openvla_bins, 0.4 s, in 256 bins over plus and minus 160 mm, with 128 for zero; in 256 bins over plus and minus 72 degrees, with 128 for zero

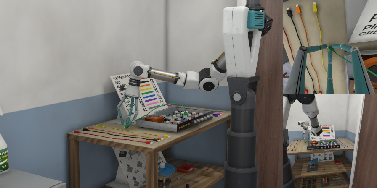R -79 151 2195, -20 97 14, 93 14 33, 22, tips 0 -17 199, 15 9 200, -15 9 199. Base. Camera 1345, 0 -99 -15

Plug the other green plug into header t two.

129 125 128 128 132 112 33 128 128 128 128 128 128 128 128 128 128 128 128
